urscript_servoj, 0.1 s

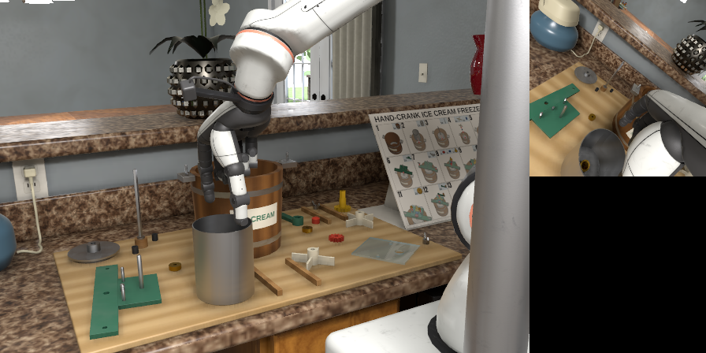R joints -35 -16 134 -47 41 49, 456 210 178, 0 0 -100, 100 1 0, 82, tips 22 -4 177, 21 137 178, 9 62 105, -14 57 94, -30 55 85. Torso joints 572. Base. Camera -346 516 430, 88 -42 -24, -44 -90 -3
servoj([-0.6159, -0.2748, 2.3388, -0.8175, 0.7163, 0.8562])
rq_move(101)
set_thumb([0.022, -0.004, 0.177])
set_index([0.021, 0.137, 0.178])
set_middle([0.009, 0.062, 0.105])
set_ring([-0.014, 0.057, 0.094])
set_little([-0.030, 0.055, 0.085])
set_torso([0.572])
set_base([0.000, 0.000, 0.0000])

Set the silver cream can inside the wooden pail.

servoj([-0.6185, -0.2618, 2.3368, -0.8258, 0.7078, 0.8729])
set_index([0.022, 0.137, 0.178])
